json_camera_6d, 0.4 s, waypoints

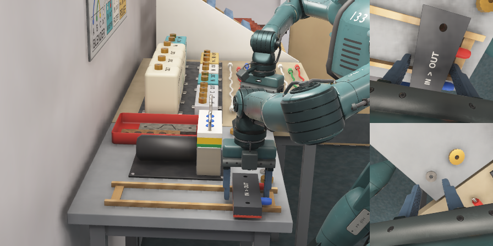R 211 -22 1704, -2 94 34, -83 -20 51, 40. L 134 154 1324, -1 94 35, 100 3 -4, 74. Base. Camera 626, 1 -94 -35
{"right": {"position": [0.211, -0.022, 1.704], "rotation": [-0.550, 0.280, -0.787, -0.835, -0.201, 0.512], "gripper": 0.040}, "left": {"position": [0.134, 0.154, 1.324], "rotation": [0.048, -0.348, 0.936, 0.999, 0.029, -0.040], "gripper": 0.074}, "base": [0.000, 0.000, 0.000]}

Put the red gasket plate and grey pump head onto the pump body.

{"right": {"position": [0.211, -0.022, 1.704], "rotation": [-0.550, 0.280, -0.787, -0.835, -0.201, 0.512], "gripper": 0.040}, "left": {"position": [0.133, 0.154, 1.324], "rotation": [0.051, -0.344, 0.938, 0.998, 0.038, -0.040], "gripper": 0.034}, "base": [0.000, 0.000, 0.000]}
